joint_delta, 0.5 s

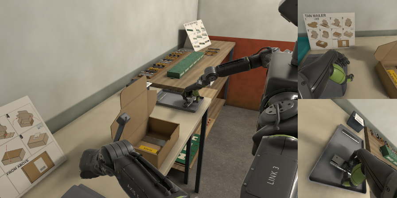R joints 41 80 -63 98 53 -40 43, 467 -461 14, -1 1 -100, 99 -16 -1, 19, tips 17 22 107, 17 70 108, 6 44 67, -10 41 60, -21 40 54. L joints 57 84 -64 113 78 -36 57, 485 319 158, 13 -56 -82, -97 -24 1, 36, tips 15 -21 124, 21 -72 126, 4 -73 125, -12 -73 121, -27 -75 110. Torso joints 425. Base. Camera 113 716 638, 42 -79 -44, -88 -47 -2

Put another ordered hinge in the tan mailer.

R533529528533554448465485t500505498i501494497m500502496r500502496l500502497 Lt500499500i500500500m500499500r500500500l500500500 B500500500
